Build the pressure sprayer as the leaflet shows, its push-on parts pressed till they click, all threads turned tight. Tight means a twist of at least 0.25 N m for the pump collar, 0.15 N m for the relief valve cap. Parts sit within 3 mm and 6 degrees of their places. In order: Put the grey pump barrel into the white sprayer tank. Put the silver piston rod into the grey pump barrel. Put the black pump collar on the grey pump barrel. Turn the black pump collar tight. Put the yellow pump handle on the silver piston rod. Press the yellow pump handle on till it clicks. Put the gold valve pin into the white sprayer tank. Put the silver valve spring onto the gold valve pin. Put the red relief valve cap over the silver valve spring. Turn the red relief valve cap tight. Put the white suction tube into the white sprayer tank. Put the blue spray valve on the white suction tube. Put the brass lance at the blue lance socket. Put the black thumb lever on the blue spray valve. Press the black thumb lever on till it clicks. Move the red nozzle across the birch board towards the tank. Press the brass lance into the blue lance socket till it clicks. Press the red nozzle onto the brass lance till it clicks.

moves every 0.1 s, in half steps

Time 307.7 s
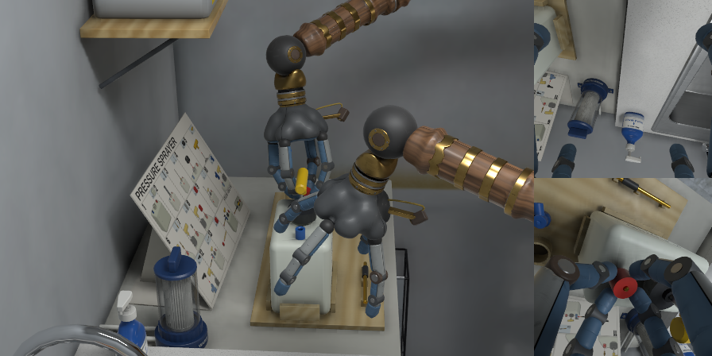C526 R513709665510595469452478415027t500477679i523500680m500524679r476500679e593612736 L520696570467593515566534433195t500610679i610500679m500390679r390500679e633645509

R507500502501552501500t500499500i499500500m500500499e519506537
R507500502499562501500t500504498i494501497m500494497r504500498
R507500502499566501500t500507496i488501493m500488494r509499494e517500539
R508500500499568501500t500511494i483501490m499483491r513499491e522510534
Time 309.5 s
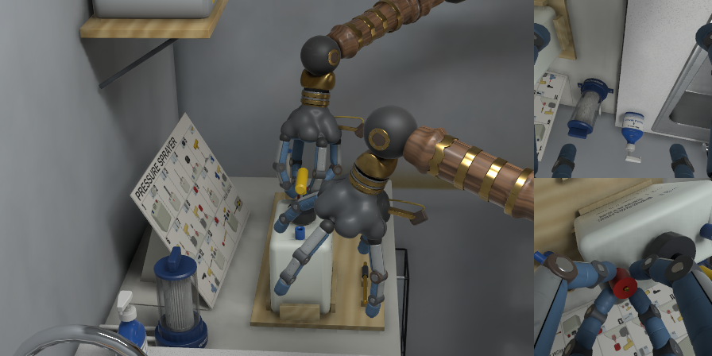C526 R514710665488595470409477465029t500475678i524500679m499524678r476500677e603621748 L520696570467593515566534433195t500610679i610500679m500390679r390500679e633645509

R499496501500434500500i502500500m500503500
R500498500500430500500t500499500m500502500r500500501e467482457
R500498500500426500500r501500500
R499496499500424500500i502500500r500500501
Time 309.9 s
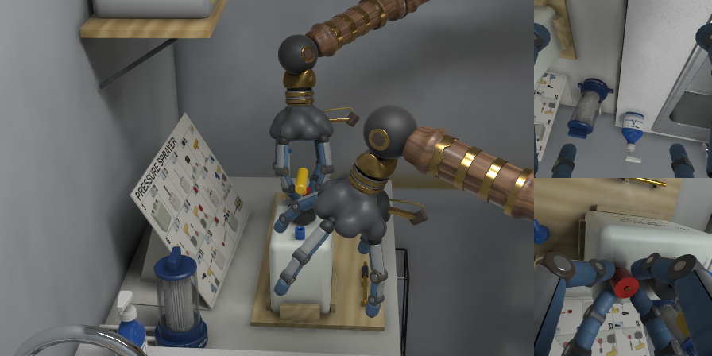C526 R513710665505595468439477424034t500473678i526500679m499527678r474500678e597617740 L520696570467593515566534433195t500610679i610500679m500390679r390500679e633646509

R500498497500446500500t500499500r499500500
hold
Rr498500500
hold
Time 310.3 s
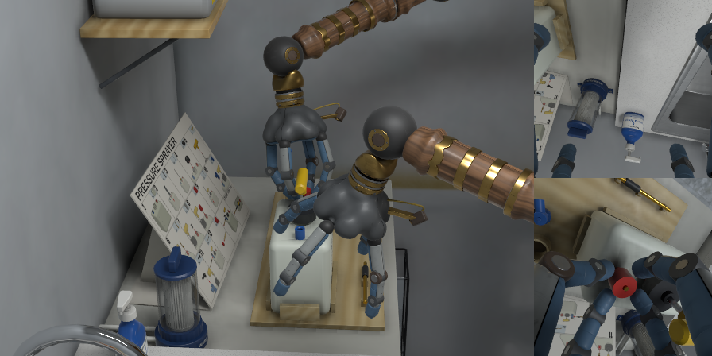C526 R513710664512595470459477412035t500473678i528500679m499527678r473500678e594616734 L520696570467593515566534433195t500610679i610500679m500390679r390500679e633646508

hold
hold
Rt500503501i496500500m501497501r503500501
Rt500504501i495500500m501496501r504500501
